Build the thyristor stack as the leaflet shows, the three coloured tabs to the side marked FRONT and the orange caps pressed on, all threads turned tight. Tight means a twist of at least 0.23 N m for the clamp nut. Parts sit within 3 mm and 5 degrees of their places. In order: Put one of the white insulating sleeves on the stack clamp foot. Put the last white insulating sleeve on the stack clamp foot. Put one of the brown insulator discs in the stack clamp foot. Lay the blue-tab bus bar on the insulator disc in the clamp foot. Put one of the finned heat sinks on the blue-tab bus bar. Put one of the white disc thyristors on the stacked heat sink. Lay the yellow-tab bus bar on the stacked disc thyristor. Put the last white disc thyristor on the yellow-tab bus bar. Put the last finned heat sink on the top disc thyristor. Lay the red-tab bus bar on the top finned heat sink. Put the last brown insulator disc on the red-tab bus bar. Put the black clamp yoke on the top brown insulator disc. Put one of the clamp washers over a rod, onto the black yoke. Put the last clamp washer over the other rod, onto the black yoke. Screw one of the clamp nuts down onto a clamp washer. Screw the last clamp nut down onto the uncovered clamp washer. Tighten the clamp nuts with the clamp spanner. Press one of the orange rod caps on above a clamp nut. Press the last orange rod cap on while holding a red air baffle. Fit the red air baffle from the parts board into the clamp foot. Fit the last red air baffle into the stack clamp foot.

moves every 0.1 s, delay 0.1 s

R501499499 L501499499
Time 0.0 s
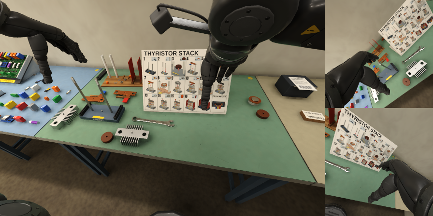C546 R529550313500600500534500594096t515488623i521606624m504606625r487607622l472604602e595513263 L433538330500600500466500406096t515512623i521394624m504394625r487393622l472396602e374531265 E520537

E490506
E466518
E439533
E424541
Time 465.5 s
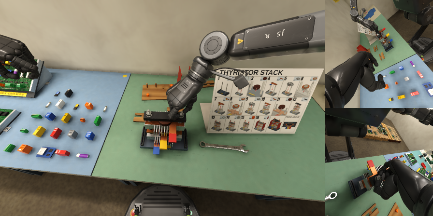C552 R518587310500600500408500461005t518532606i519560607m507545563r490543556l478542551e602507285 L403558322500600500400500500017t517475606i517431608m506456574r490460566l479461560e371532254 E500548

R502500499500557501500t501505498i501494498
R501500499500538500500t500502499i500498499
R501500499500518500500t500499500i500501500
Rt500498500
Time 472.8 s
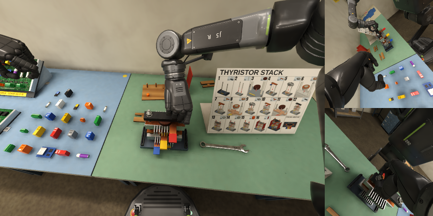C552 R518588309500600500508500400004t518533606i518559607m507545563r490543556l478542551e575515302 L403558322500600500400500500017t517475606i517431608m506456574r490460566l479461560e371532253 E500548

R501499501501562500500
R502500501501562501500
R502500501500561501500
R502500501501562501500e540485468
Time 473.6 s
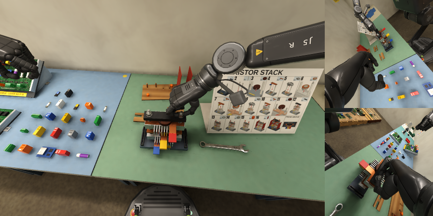C552 R519588310501600500400501498004t518533606i518559607m507545563r490543556l478542551e602505283 L402558322500600500400500500017t517475606i517431608m506456574r490460566l479461560e371532254 E500548

R501499499501519501500t500499500i500501500
hold
R501500500t500498501i500502500
Rt501497501i500502500
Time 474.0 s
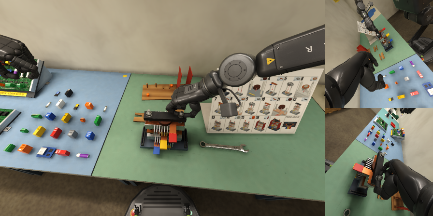C552 R519588310500600500403500523006t517532606i518561607m507545563r490543556l478542551e598494276 L403559322500600500400500500017t517475606i517431608m506456574r490460566l479461560e371532254 E500548

Rt500496500i499503500
hold
Rt500498499
Rt500500499i500501500m500499504r500500503l500499503
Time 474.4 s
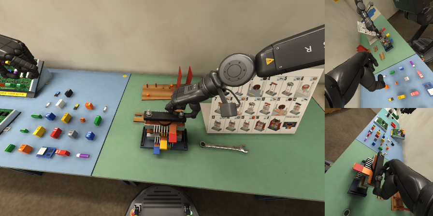C552 R519588310500600500403500523011t517528607i518564607m507545563r490543556l478542551e598494276 L403558322500600500400500500017t517475606i517431608m506456574r490460566l479461560e371532254 E500548

Rt500501500i500501500m500498507r500499504
Rm500499509r500498507l501498506
Rl500499504
Rm500501504r500500504l500500503
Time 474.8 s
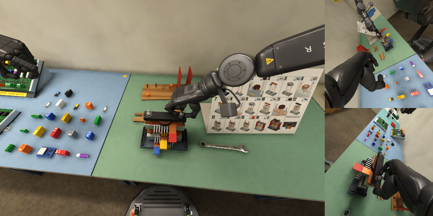C552 R519588310500600500403500523010t518528606i518565607m507543571r490541561l479540555e598494276 L403558322500600500400500500017t517475606i517431608m506456574r490460566l479461560e371532254 E500548

Rm499500502r500500502l500500502
Rm499500502r500500502
hold
Rr500500502l500500501
Rr500499501
hold
R501499499500497500500
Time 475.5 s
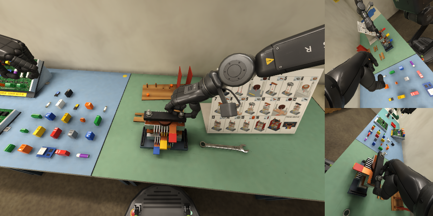C552 R519588310500600500403500523010t518528606i518565607m506543574r490540566l478540559e598494276 L403558322500600500400500500017t517475606i517431608m506456574r490460566l479461560e371532254 E500548

R500499499499490500500l501499501
R500499499499477500500
R500499500499460500500
R501499500500446500500
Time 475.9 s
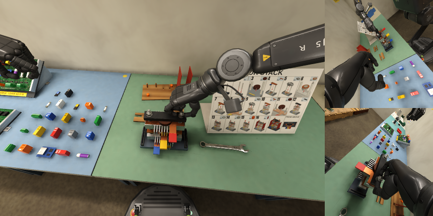C552 R519588310500600500400500503010t518528606i518565607m506543574r490540566l479539560e601499279 L403558322500600500400500500017t517475606i517431608m506456574r490460566l479461560e371532254 E500548

R501499500500440500500
R500499499500439501500
R499500497499439500500
R500500496499437500500
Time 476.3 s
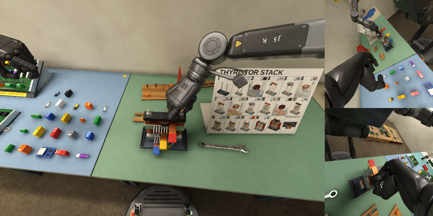C552 R518588310500600500433500426011t518528606i518565607m506543574r490540566l479539560e596518295 L402558322500600500400500500017t517475606i517431608m506456574r490460566l479461560e371532253 E500548

R501499496500437500500
R502499497500438500500e455505519
R502499497500438500500
R502500498500438499500
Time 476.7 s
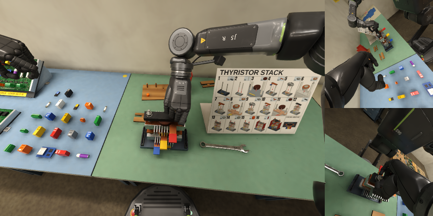C552 R518588309499600500508500400011t518528606i518565607m506543574r490540566l479539560e580521303 L403559322500600500400500500017t517475606i517431608m506456574r490460566l479461560e371532253 E500548

R503500498500439499500
R503499498501439499500e470494503
R503499498501439500500e474485498
R503499498500439500500e478478494
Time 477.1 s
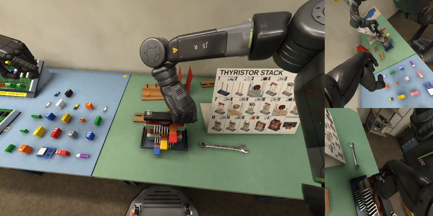C552 R519588308500600500578500437011t518528606i518565607m506543574r490540566l479539560e568520304 L403559322500600500400500500017t517475606i517431608m506456574r490460566l479461560e371532253 E500548

R503499499500439500500e482471489
R502499499500438500500e491474489
R503499499500438500500
R502499499500438500500e513489493
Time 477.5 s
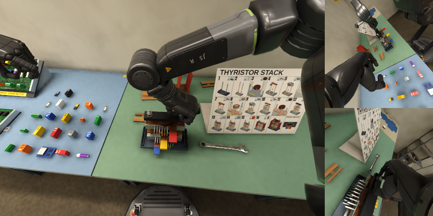C552 R520588309500600500599500513011t518528606i518565607m506543574r490540566l479539560e565511301 L403558322500600500400500500017t517475606i517431608m506456574r490460566l479461560e371532254 E500548

R503499500500439500500
R502499501500440500500
R502498501500439500500e540497490
R501499501500439500500e550506490
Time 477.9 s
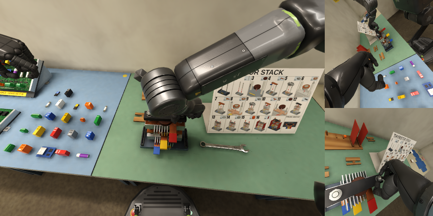C552 R520588309500600499567500574011t518528606i518565607m506543574r490540566l479539560e572509299 L403558322500600500400500500017t517475606i517431608m506456574r490460566l479461560e371532254 E500548

R501499500500439500500
R501500500500439501500t500505500i500495500
R501499501500439501500
R501499501501449501500
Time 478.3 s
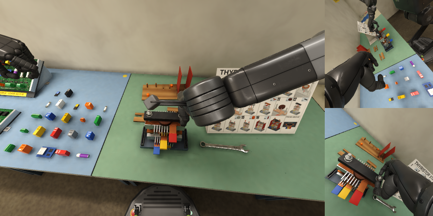C552 R520588309500600499492501600008t518530607i518563608m506543574r490540566l479539560e593513294 L403558322500600500400500500017t517475606i517431608m506456574r490460566l479461560e371532254 E500548

R501499501501470500500t500498500i501495500
R500499500500499500500t500499499i500498499e501500500
R500500500499529500500t500503497i501495497m500500498r500501498l500501498e471486514
R501499499500541501500t500508496i501493495m501500497r500500497l500500497
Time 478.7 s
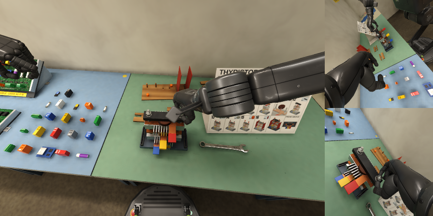C552 R519588310501600499471501596006t518531606i518560608m506543574r490540566l479539559e602517290 L402558322500600500400500500017t517475606i517431608m506456574r490460566l479461560e371532253 E500548

R501499499501530500500i502492496l501500497
Rt501509497i501492497m500500497r500500497l501500497
Rm500500497r500500497
Ri501492497m500500497l500500498
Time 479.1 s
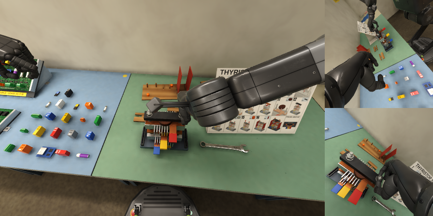C552 R520588309500600500497500600004t517532606i518559607m506543570r490540562l479539556e596514293 L403558322500600500400500500017t517475606i517431608m506456574r490460566l479461560e371532253 E500548

R501499500500502500500m500500497r500500497l500500498
R501499499500519500500m500500497l500500498
R501500499500541500500
R501500499500557500500m500500497r500501498l500501498e442491518
